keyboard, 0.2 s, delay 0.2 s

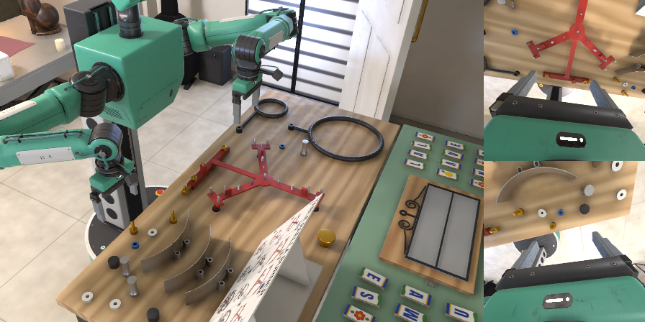R -309 835 863, -1 100 3, -54 2 -84, 110. L 36 737 1188, 0 100 0, -48 0 -88, 110. Base. Camera 1006, 2 62 78, 100 -3 0

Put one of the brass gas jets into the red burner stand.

R> d5 f5 w10 q1
